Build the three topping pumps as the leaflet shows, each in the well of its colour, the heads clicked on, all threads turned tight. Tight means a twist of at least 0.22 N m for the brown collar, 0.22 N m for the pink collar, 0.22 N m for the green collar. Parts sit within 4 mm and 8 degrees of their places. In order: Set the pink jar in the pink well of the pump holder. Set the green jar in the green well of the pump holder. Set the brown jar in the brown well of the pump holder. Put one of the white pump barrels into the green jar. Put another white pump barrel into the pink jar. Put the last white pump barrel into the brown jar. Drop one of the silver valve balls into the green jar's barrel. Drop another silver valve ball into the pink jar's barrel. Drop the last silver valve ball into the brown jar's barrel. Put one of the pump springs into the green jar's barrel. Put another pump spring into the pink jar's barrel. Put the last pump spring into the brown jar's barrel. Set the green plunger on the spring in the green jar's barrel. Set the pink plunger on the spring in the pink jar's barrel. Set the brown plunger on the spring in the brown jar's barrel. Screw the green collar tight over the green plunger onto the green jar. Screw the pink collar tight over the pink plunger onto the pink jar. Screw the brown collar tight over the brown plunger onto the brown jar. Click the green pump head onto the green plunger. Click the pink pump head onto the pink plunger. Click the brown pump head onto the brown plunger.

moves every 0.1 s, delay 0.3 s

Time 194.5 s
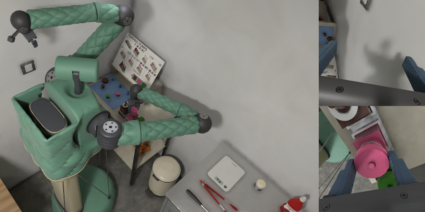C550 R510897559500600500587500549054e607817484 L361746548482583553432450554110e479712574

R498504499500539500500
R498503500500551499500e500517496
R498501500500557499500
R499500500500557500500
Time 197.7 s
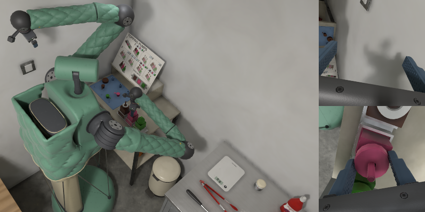C550 R510902559499600500526500597054e594873470 L361745548482583553432450554110e479712574

hold
hold
R499500500499500500510
R499500500499500500507
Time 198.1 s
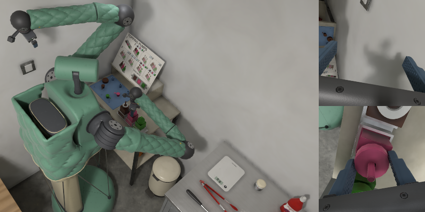C550 R510902559500600501526499597054e594873470 L361746548482583553432450554110e479712574

hold
hold
R499498500500494500500
R498498500500481500500
R498497500500466499500
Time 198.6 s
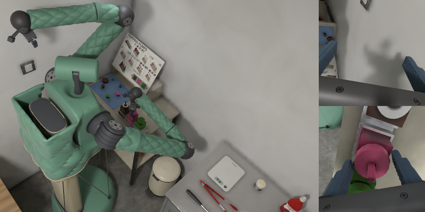C550 R510903559500600500526500597061e594873471 L361745547482583553432450554110e479712574

R498498501500453500500
R499498501500445500500
R499499500500443500500e511474504
R499499499500441500500
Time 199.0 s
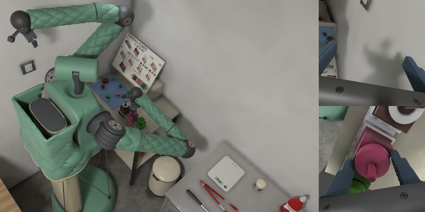C550 R510902559500600500492500600061e597868472 L361745547482583553432450554110e479712574

R499498500500441500500
R498498500500442500500
R498498500500442500500e508476504
R498499500500442500500
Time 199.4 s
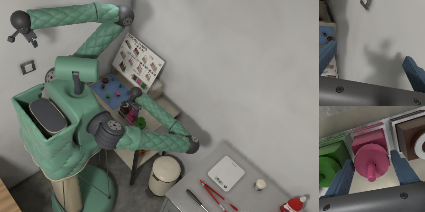C550 R510902559500600500421500562061e601857474 L361746548482583553432450554110e479712574

R499499500500441500500
R499499500500441500500
R499498500500442500500e505479504
R499498500500442500500
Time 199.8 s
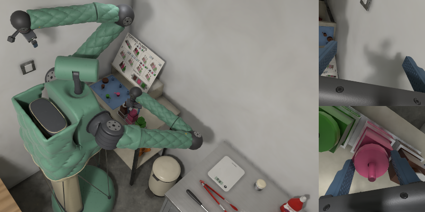C550 R510902559500600500402500483061e603848477 L361746548482583553432450554110e479712574

R498498500500440500500
R498499500500442500500e503480505
R498499500500441500500
R499499500500442500500
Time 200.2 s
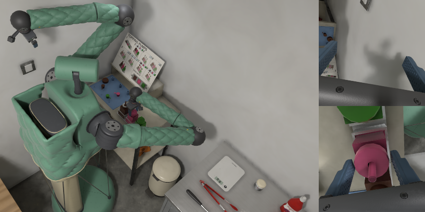C550 R510902559500600500447500415061e605840479 L361746548482583553432450554110e479712574

R499499500499441500500
R498499500499442500500e503478506
R498498500500441500500
R499498500500441500500
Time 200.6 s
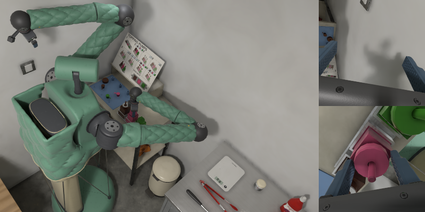C550 R510902559500600500528500404061e606832481 L361746548482583553432450554110e479712574

R499499500500441500500
R499499500500440500500
R499499500500441500500e500480506
R498498500500447500500
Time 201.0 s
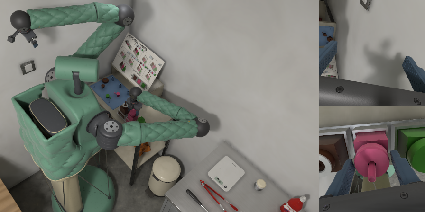C550 R510902559500600500590500457061e607823484 L361746548482583553432450554110e479712574

R498498500500459499500
R498498500500473499487
R499499500500488500500
R499499500
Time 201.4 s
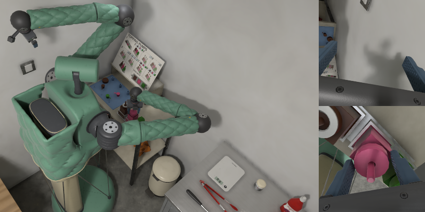C550 R510902559500600500597500526061e607817486 L361746547482583553432450554110e479712574

hold
hold
hold
hold
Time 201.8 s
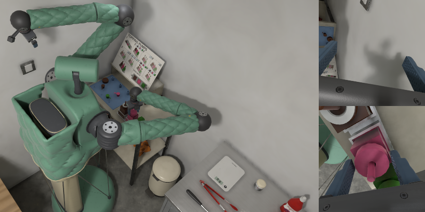C550 R510902559500600500587500549061e606815486 L361746548482583553432450554110e479712574

hold
R498499500500506500492
R498499500500519500500
R499500500500534500500
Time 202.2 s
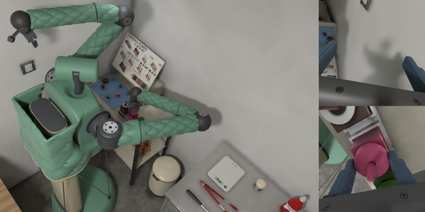C550 R510902559500600500587500548054e606815486 L361746548482583553432450554110e479712574

R499500500500547500500
R499500500500554500500e500517494
R499500500500558500500
R499500500500558500500
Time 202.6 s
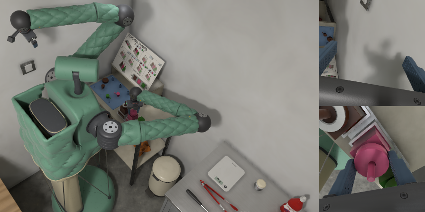C550 R510902559500600500599500516054e607820485 L361746548482583553432450554110e479712574

R499500500499559500500e499520494
R499500500500557500500
R499500499500558500500
R499500499500558500500
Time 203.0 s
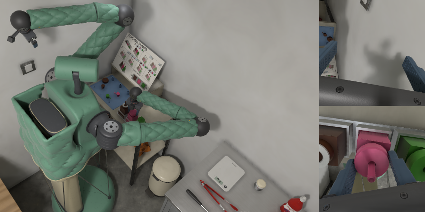C550 R510902559500600500579500439054e606827482 L361746547482583553432450554110e479712574

R499500499499558500500e498518494
R499500500499557500500
R499500500500558500500
R498500500500559499500
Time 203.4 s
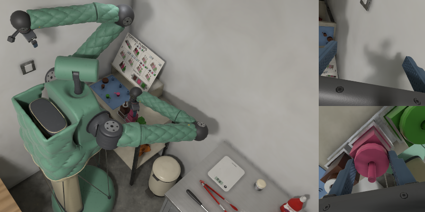C550 R510902559500600500518500402054e606834480 L361746548482583553432450554110e479712574

R499500500500558499500
R499500500500557500500e496519494
R499500500500558500500
R499500500499557500500
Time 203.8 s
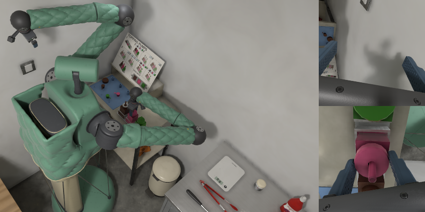C550 R510903559500600500432500427054e604844477 L361746547482583553432450554110e479712574

R498500499499557500500
R498500499500558500500
R498500500500558499500e494522494
R499500500500561500500
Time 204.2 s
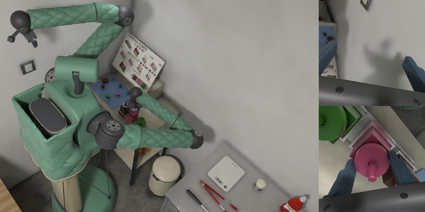C550 R510903559499600500400499501054e602853475 L361746547482583553432450554110e479712574

R499500500500561500500
R499500500500562500500e490525494
R498500500499561499500
R498500500499561500500
